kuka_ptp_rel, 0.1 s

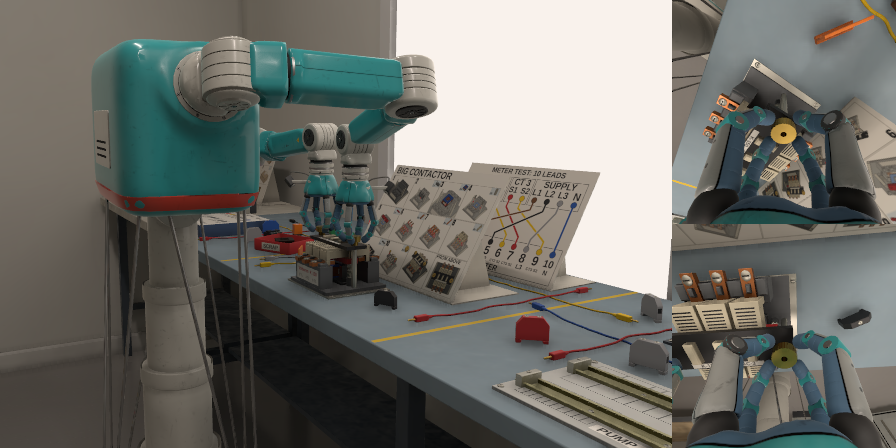R joints 86 29 -92 100 86 -70 -136, 391 -47 127, 0 0 -100, -72 -70 0, 31, tips 0 -23 123, 22 0 123, 0 22 124, -23 0 123. L joints 57 33 -62 109 -114 98 162, 382 105 129, 1 0 -100, 13 99 0, 32, tips 0 23 123, 22 0 123, 0 -23 123, -22 0 123. Torso joints 538. Base. Camera -297 -1329 381, 44 88 -15, 89 -45 0

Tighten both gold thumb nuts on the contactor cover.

R: GRIP(20.8)
R: SET_thumb({thumb_x 0.0, thumb_y 3.0, thumb_z 0.0})
R: SET_index({index_x -3.1, index_y 0.0, index_z 0.0})
R: SET_middle({middle_x 0.0, middle_y -3.1, middle_z 0.0})
R: SET_ring({ring_x 2.6, ring_y 0.0, ring_z 0.0})
L: GRIP(23.2)
L: SET_thumb({thumb_x 0.0, thumb_y -2.5, thumb_z 0.0})
L: SET_index({index_x -2.0, index_y 0.0, index_z 0.0})
L: SET_middle({middle_x 0.0, middle_y 2.6, middle_z 0.0})
L: SET_ring({ring_x 2.1, ring_y 0.0, ring_z 0.0})
